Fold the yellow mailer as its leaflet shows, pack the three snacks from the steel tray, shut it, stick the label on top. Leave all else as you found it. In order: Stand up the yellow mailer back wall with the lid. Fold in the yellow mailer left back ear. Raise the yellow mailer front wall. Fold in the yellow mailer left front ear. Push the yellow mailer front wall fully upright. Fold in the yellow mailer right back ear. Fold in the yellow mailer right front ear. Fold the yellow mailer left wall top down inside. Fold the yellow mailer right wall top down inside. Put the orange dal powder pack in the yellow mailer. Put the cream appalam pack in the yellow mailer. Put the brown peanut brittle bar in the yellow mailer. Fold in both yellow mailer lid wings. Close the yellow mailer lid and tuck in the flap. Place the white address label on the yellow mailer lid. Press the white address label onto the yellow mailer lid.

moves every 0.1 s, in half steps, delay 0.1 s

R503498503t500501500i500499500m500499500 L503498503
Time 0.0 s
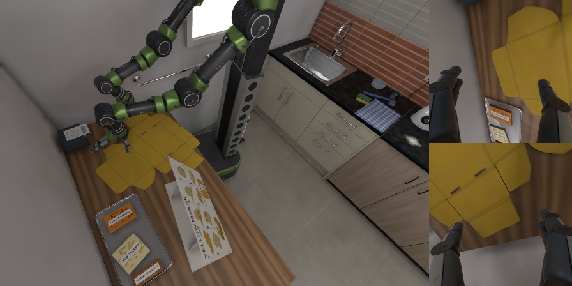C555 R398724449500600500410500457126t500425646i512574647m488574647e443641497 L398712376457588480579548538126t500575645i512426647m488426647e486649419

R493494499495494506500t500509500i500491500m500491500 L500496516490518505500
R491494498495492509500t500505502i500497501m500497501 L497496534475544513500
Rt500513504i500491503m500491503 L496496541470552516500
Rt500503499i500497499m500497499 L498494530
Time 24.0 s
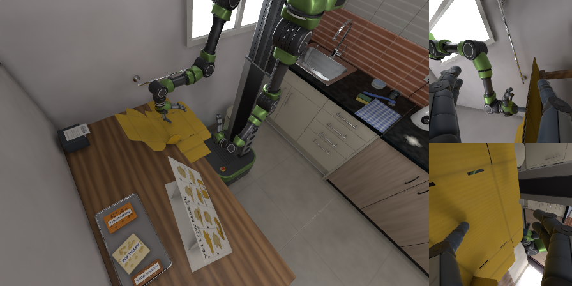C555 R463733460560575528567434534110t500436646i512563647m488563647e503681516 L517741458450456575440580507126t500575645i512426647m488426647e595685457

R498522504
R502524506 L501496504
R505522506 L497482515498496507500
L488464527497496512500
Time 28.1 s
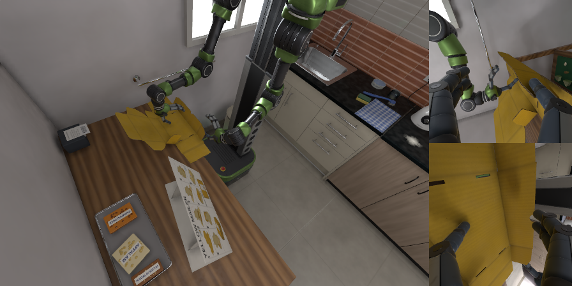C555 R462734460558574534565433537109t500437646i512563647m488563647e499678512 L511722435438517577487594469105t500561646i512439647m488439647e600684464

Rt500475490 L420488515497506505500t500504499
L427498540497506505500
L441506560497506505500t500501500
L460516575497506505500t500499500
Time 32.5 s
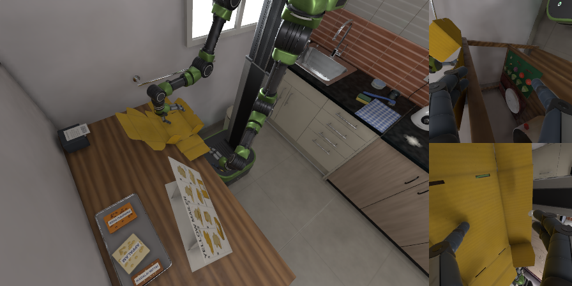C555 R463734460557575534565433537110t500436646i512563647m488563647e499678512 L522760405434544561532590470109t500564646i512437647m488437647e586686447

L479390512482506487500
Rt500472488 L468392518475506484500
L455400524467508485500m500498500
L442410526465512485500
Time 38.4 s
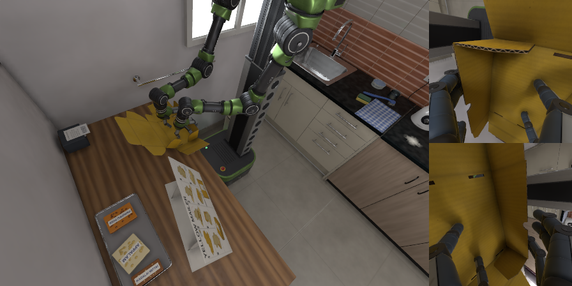C555 R467733453557575534566434536120t500426642i512563647m488563647e499677508 L483738436523591534427539444112t500567645i512437647m488439647e566683445

Rt500492497 Lm500501500
Rt500494498 Lt500502500
R507516497t500495499 L512518496t500501500m500501500
R517516486t500497500 L522518485t500501500m500501500
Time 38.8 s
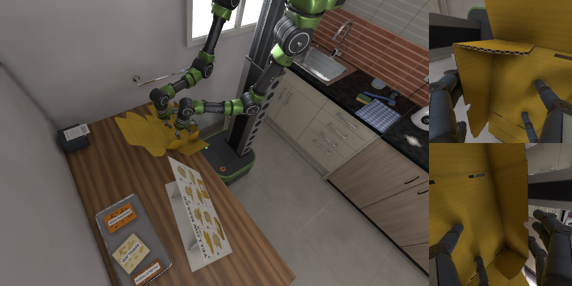C555 R467733452557575534566434536119t500427643i512563647m488563647e499677508 L483739436523591533427539444113t500568644i512437647m488438647e567683444

R530516473t500498500 L533518471t500499500m500501500
R551516454t500499500 L551518451
R566516439t500499500 L568518435t500498501m500501500
R578514427t500501500 L578516425m500501500
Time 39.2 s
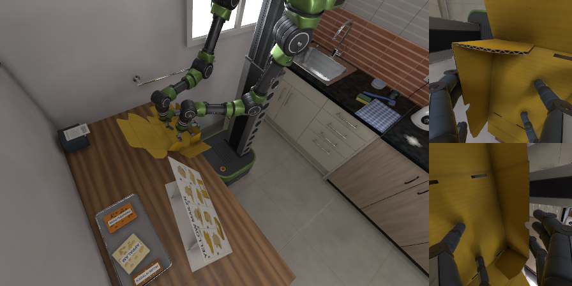C555 R471734448557575534566434536116t500430644i512563647m488563647e500677506 L487739431523591533427539444112t500566644i512437646m488437647e570684444

R579514426 L580516423t500499501m500501500
R570512436t500499500 L568516435502494490500t500499501
R552512453t500499500 L552516453501492489500t500499501
R530510473 L529516472
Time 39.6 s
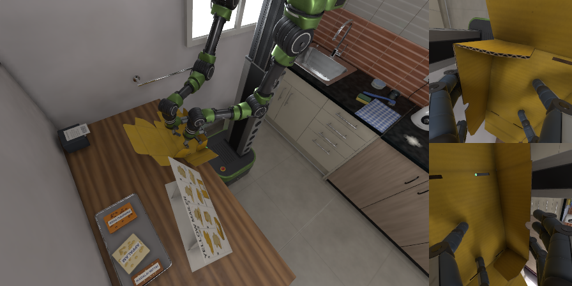C555 R482734436557574535565433536111t500435645i512563647m488563647e502674499 L498739419523592533427539443110t500564645i512437646m488437646e576685444

R514510492 L507516487
R503510500 L495516494504498489500
R498510504 L490516498m500502501
L493516501t500505499
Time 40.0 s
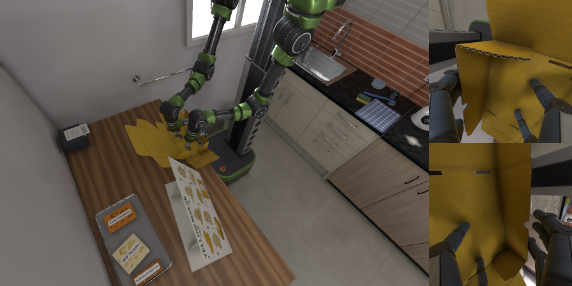C555 R484734434558574535564432536109t500437646i512563647m488563647e502673497 L498739416524591533429539442106t500559647i512437646m488436646e576685444

L497516503505500493500t500507499
Rt500495499 Lt500510498
Lt500512498m500504501
Rt500494499 Lt500513497
R501500504t500491499i500503500m500503500 Lt500515497
R496458511502506496500t500490498 Lt500516496m500505501
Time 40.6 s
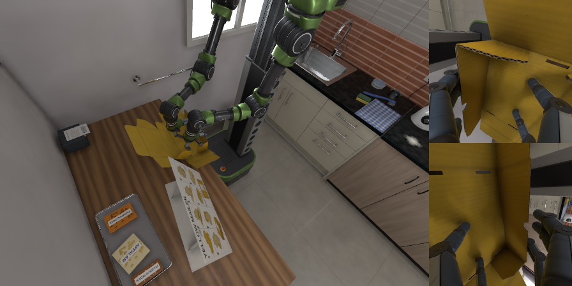C555 R483734434558574534564432536109t500437646i512563647m488563647e502673497 L498739416525591533429540442103t500557647i512437646m488436646e575685443

R489414522499516496500t500490498 Lt500517496
R473392540491536495500t500497499 Lt500518495
R460402563482558494500t500503501 Lt500520495m500504502
R447424581475576492500t500505501 Lt500520494
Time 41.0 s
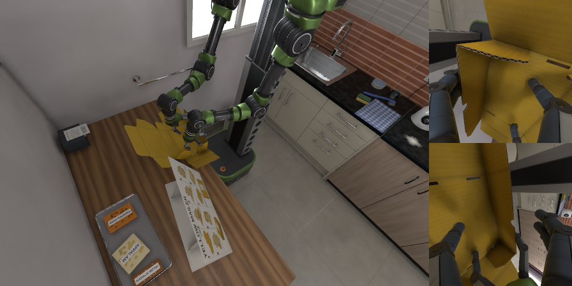C555 R482723436562573529566432532121t500428644i512566647m488566647e502675501 L498739416525591533429540442104t500558647i512437646m488437646e575685443

R441440589471586493500 Lt500521494
R436448593468590492500 Lt500522494m500504501
R431454589467590491500 Lt500520494
R415466570462586487500 Lt500519494
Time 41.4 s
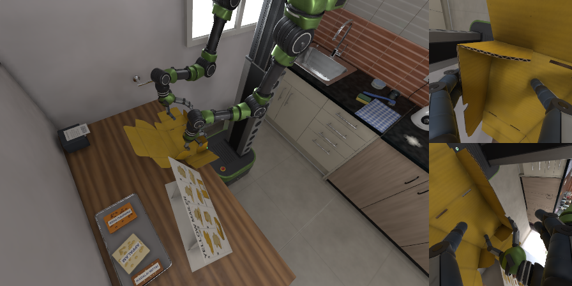C555 R473711450568572485573433510116t500433645i512566647m488566647e505682519 L498739416525591533429540441108t500562646i512437646m488437647e575685443

R398482549455582485500 Lm500503500
R383498527447578486500
R379516515446574484500 Lt500511496m500502500
R393552498452554485500 Lt500508498m500501500
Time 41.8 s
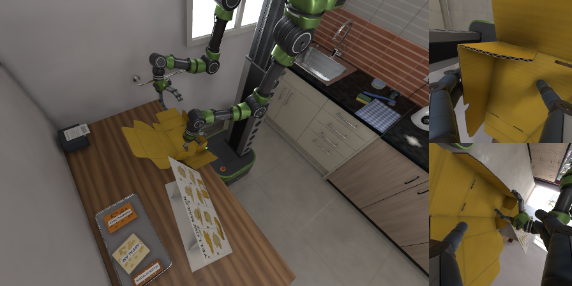C555 R456706459554557438568427493116t500433645i512566647m488566647e511685532 L497738416524592532429539442117t500572643i512437646m488439647e575685443

R416590485460530489500 Lt500504499
R439624472469508494500 Lt500498502i500501500
R460632463478498498500 Lt500488504i500505501m500504500
R502600455 Lt500481505i500509501m500508501
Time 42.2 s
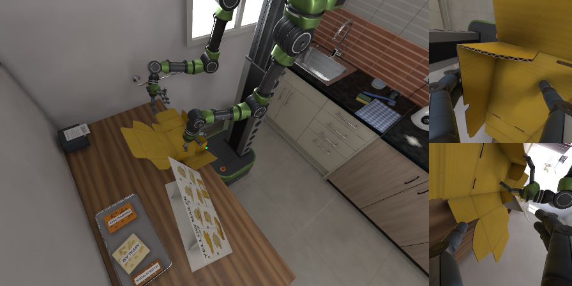C555 R440718457541533415560420498116t500433645i512566647m488566647e509684533 L497739416523592532429538442120t500575642i512437646m488439647e575685443

R543554455494498499500 Lt500477505i500512502m500512502
R570498475497498500500 Lt500480505i500508502m500509502
R577458500495498497500 Lt500486503i500504501m500507501
R578442511492496493500 Lt500493501i500501500m500503500
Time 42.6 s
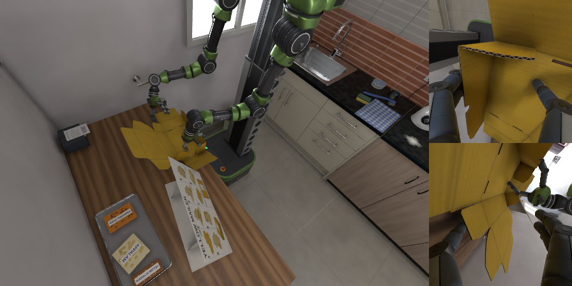C555 R443730450543527414559420504117t500432645i512566647m488566647e508684532 L496739415523592532429539442099t500562646i512446648m488444648e575685443

R579446506491496492500t500502501 Lt500498500i500499499m500501500
R576462480490494490500
R569478455491494489500t500503501 Lm500501500
R553498432490494488500 Lt500501499i500499499m500501499
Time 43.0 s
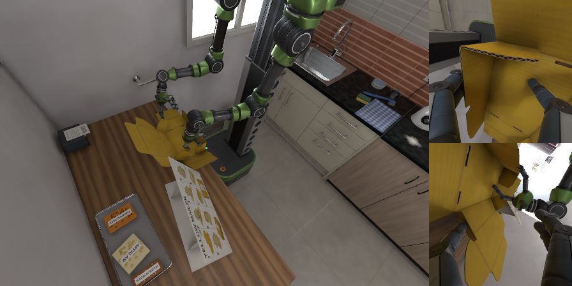C555 R456721451545522414556418509118t500431645i512566647m488566647e519686537 L497739416524591533429540442094t500557646i512446648m488445647e574685443

R537514422490494490500 Li500499499m500501499
R516536421490494490500 Lt500502500
R502546429490494490500 Li500498500m500500501
R497540451
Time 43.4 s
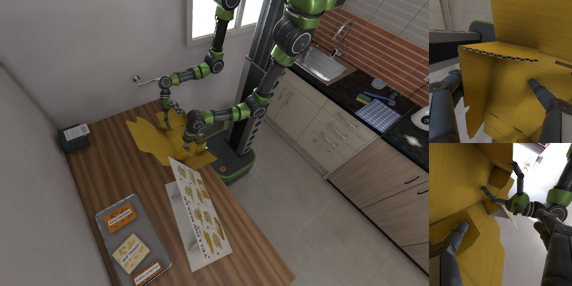C555 R463722439550514414551415515115t500433646i512566647m488566647e517685535 L497739416524591533429540442095t500557645i512446647m488445646e574685443

hold
Lt500503500m500501500
R500500500
Rt500499500
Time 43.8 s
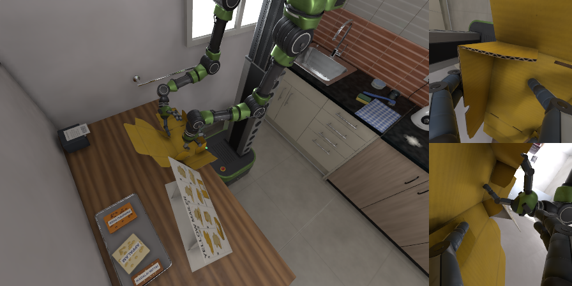C555 R463727432551510415547414519114t500435646i512566647m488566647e512685531 L497739416524591533429540442096t500557646i512444647m488443647e574685443

hold
hold
Rt500498499
hold
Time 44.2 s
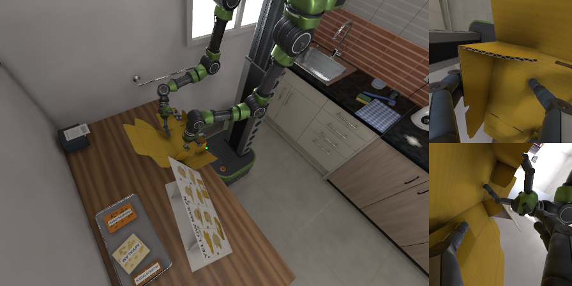C555 R463727432551510415548414519114t500434646i512566647m488566647e512685531 L497739416524591533429540442097t500557646i512444647m488443647e574685443

R504496505t500502499i500496500m500496500
R520474525506500498500t500511500i500488500m500488500
R539448548511500494500t500512500
R554430567515500493500t500512500i500489500m500489500
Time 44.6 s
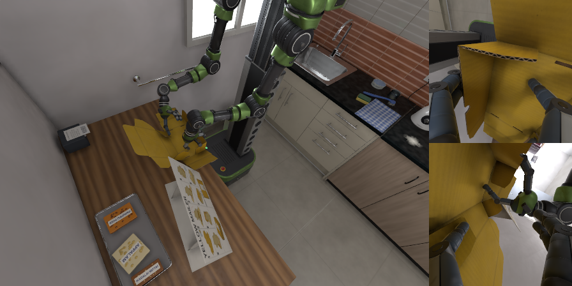C555 R464726433551510415547414518108t500437646i512562647m488562647e513685531 L497739416524591533429540442096t500557646i512444647m488443647e574685443

R560424575515498493500t500511500i500489500m500489500
R559424576515498493500t500512500i500488500m500488500
R557428577514498492500t500512500i500488500m500488500
R553452588514502492500t500512500i500488500m500488500
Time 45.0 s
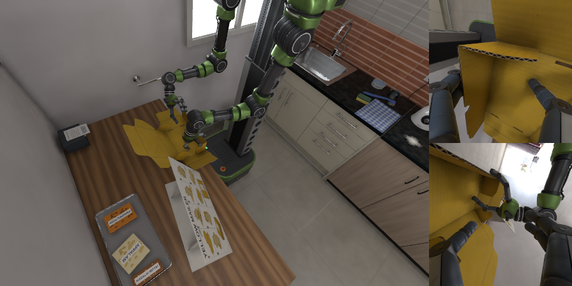C555 R473714446552516416544411510079t500452646i512548647m488548647e525686540 L497739416524591533429540442097t500558646i512444647m488443647e574685443

R549478602511506491500t500512500i500488500m500488500
R543500611511510491500t500512500i500488500m500488500
R540510611511510491500t500511500i500488500m500488500
R533528599517502489500t500507499i500495499m500495499
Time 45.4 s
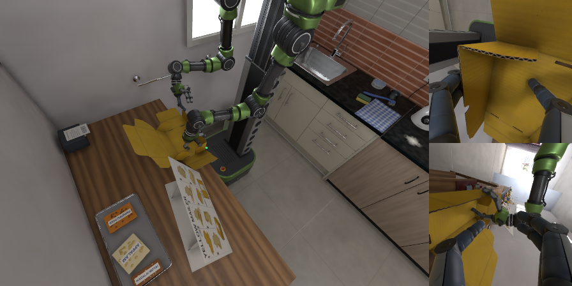C555 R481708462549520415540409501051t500466646i512534647m488534647e538684546 L497739416524591533429540442097t500557646i512444647m488443647e574685443

R524550578523494487500t500503500i500497500m500497500
R513584548518492488500t500506498i500495499m500495499
R500606523508496494500t500514496i500489498m500489498
R480588498494506502500t500503500i500498500m500498500
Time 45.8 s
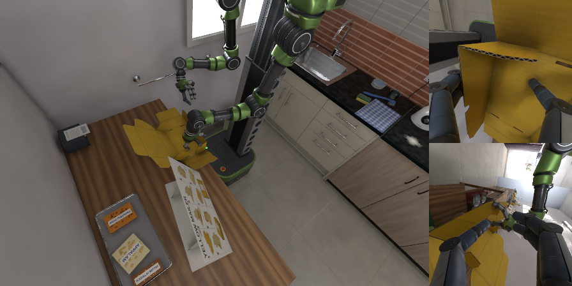C555 R485715477551526418534406491037t500473645i512528646m488528646e546683545 L497739416524591533429540442097t500558646i512444647m488443647e574685443

R462552482486514508500t500496502
R456520474488512510500
R459508474492506506500t500495501
R464504475
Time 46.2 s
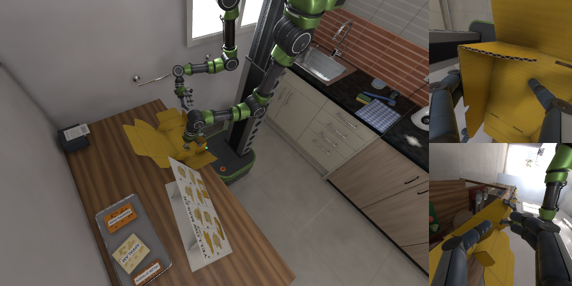C555 R480727475546523414536407495032t500475646i512525646m488525646e543683544 L497739416524591533429540442097t500558646i512444647m488443647e574685443

R467504475498498501500
R470504475498498501500
R470504473498498501500
R473504470498498501500
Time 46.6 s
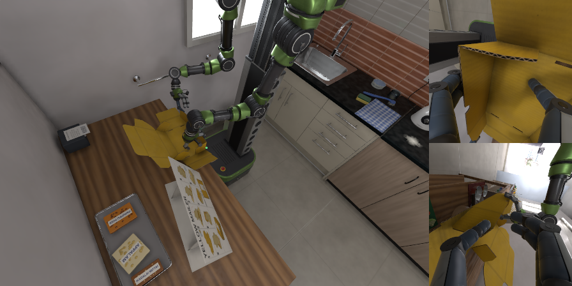C555 R474728471547521414537407497034t500474645i512525646m488525646e536685543 L497739416524591533429540442097t500558646i512444647m488443647e574685443

R477504465497496503500 Lt500502500i500501500m500502500
R483506450496494501500
R489504432494494502500t500498500
R504506422494492502500
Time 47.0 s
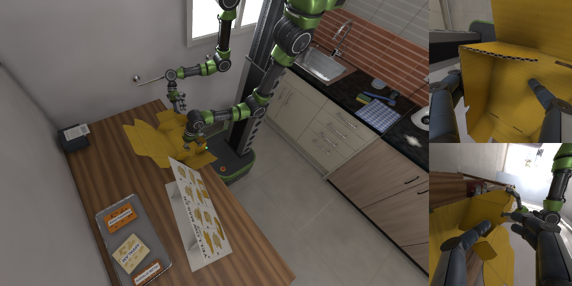C555 R470729465548520415538407499034t500474645i512525646m488525646e530685541 L497739416524591533429540442096t500557646i512444647m488444647e574685443

R524506422494492502500
R546506432494492502500
R563506447494494502500
R577506469494494502500
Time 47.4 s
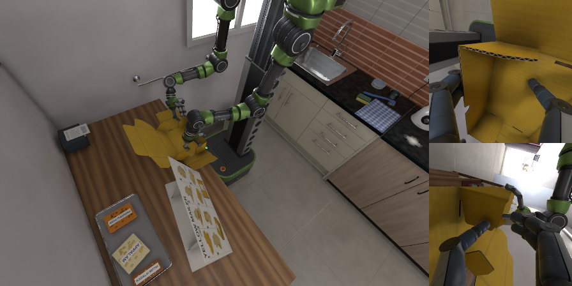C555 R473730452552518417539408505036t500473645i512525646m488525646e525686539 L497739416524591533429540442096t500557646i512444647m488444647e574685443

R580506485494494502500
R559504496497494503500t500500501
R527496502500498503500t500501501
R479468512513508510500
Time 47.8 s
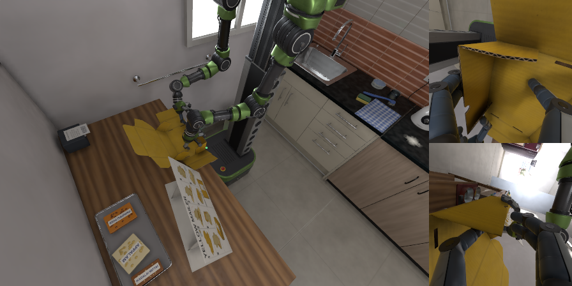C555 R485731448555516418540409509036t500472645i512525646m488525646e530685543 L497739416524591533429540442096t500557646i512444647m488444646e574685443

R442438524528518519500
R415414532538524526500
R410408531540530524500
R417418502527544499500t500501499
